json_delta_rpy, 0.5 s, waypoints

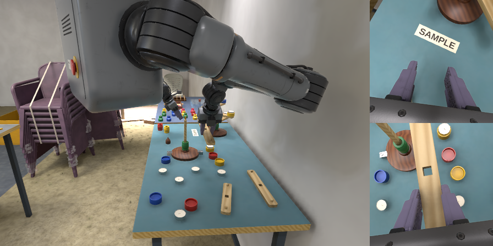R 412 78 999, 23 40 -89, 86 -50 0, 33. L 567 534 923, 51 -14 -85, -27 -96 0, 46. Base. Camera -167 -584 1336, 54 78 -33, 82 -57 1

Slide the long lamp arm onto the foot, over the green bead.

{"right": {"position": {"x": -8.4, "y": 144.3, "z": 60.6}, "rotation": {"roll": 0.3, "pitch": -0.5, "yaw": 0.0}, "grip": 0.19}, "left": {"position": {"x": 0.1, "y": 0.0, "z": 0.1}}, "base": {"forward": 0.0, "left": -0.1, "turn_left": 0.0}}
